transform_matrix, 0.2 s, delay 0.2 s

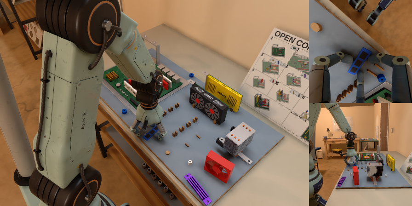R 287 111 9, 0 0 -100, -16 99 0, 40, tips 0 -28 133, 24 14 132, -25 14 132. Base. Camera -29 -344 726, 42 56 -71, 78 -63 -4
matrix: -0.988 -0.156 0.000 0.287 -0.156 0.988 0.000 0.111 0.000 0.000 -1.000 0.009; gripper: 0.040; thumb: 0.000 -0.028 0.133; index: 0.024 0.014 0.132; middle: -0.025 0.014 0.132
base: 0.000 0.000 0.000

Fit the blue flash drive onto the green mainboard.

gripper: 0.029; thumb: 0.000 -0.023 0.133; index: 0.019 0.011 0.132; middle: -0.019 0.011 0.132
